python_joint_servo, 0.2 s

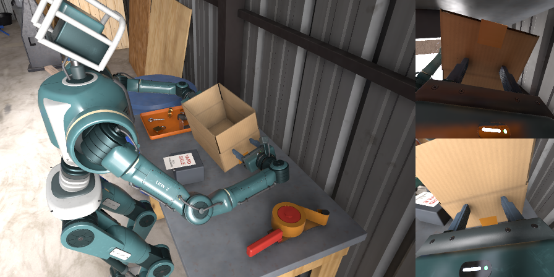R joints 41 25 -23 62 114 -89 81, 535 -125 923, -8 98 -16, 96 12 27, 70. L joints 39 54 -50 86 145 -56 73, 500 166 926, 17 -97 -17, 95 12 29, 70. Torso joints 366. Base. Camera 41 -947 1609, 32 76 -56, 92 -39 -1
right.servo_j([0.721, 0.438, -0.401, 1.084, 1.998, -1.550, 1.405])
right.gripper.move(0.070)
left.servo_j([0.687, 0.941, -0.867, 1.507, 2.536, -0.979, 1.272])
left.gripper.move(0.070)
torso.move(0.366)
base.move(0.000, 0.000, 0.000)

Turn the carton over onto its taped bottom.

right.servo_j([0.717, 0.428, -0.410, 1.093, 1.996, -1.544, 1.416])
left.servo_j([0.685, 0.933, -0.872, 1.521, 2.533, -0.952, 1.284])
